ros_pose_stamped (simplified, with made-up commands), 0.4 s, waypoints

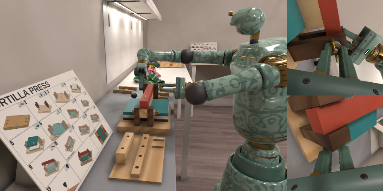R 662 8 121, -1 65 -76, -1 76 65, 14. L 549 7 121, 100 1 0, 0 -41 91, 15. Base. Camera 499 1072 397, 13 -95 -29, -99 -14 -1
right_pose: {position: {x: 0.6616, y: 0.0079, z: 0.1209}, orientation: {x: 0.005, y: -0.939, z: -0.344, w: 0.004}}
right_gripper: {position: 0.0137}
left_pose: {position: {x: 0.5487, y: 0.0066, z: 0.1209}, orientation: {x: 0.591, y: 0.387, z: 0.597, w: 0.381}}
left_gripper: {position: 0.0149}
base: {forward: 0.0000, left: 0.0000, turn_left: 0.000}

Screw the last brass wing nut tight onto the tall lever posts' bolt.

right_pose: {position: {x: 0.6620, y: 0.0079, z: 0.1205}, orientation: {x: 0.004, y: -0.939, z: -0.343, w: 0.002}}
right_gripper: {position: 0.0000}
left_pose: {position: {x: 0.5483, y: 0.0066, z: 0.1202}, orientation: {x: 0.670, y: 0.226, z: 0.673, w: 0.217}}
left_gripper: {position: 0.0000}
base: {forward: -0.0001, left: -0.0002, turn_left: 0.000}
